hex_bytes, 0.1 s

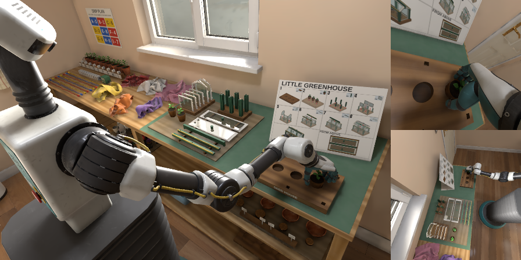R 367 744 649, 3 100 -4, 95 -1 32, 62, tips 15 7 125, 21 84 126, 4 84 126, -12 79 122, -28 84 110. Base. Camera 1555, -7 58 81, 99 13 0

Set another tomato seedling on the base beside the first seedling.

800800800800800800599800800800800800800800800800800800800800800800800800800
